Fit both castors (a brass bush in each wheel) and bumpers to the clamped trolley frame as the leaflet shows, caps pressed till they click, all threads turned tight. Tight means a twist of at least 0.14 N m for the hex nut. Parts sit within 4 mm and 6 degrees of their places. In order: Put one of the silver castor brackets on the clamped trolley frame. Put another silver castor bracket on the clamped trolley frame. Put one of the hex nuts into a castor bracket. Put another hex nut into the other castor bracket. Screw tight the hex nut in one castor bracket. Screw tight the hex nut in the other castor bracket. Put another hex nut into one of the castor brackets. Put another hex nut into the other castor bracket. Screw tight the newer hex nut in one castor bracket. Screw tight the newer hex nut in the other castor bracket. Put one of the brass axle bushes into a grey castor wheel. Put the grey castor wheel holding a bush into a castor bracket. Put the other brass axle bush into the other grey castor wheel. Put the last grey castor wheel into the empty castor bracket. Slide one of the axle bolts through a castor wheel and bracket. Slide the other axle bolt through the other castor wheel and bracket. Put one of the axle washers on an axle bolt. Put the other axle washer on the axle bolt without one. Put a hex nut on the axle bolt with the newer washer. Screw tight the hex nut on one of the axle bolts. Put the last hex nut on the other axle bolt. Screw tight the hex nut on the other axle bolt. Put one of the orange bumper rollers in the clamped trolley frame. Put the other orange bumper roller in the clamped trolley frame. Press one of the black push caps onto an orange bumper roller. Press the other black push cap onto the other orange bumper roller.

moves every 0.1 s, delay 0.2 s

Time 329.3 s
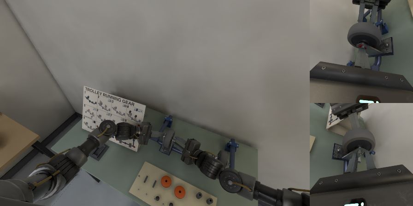C547 R528672343447529580522414546023e615629256 L512672352592537514474582449000e416635290

R501497499534501483500
R501498499522501490500
R500499499510501496500
hold
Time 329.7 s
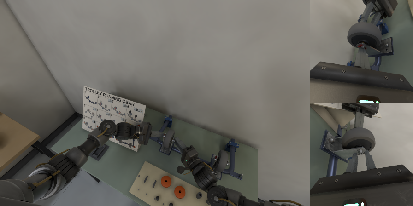C547 R528671343452501588501400502023e605636253 L512672352592537514474582449000e416635290

hold
hold
R501500500500500500477
hold
hold
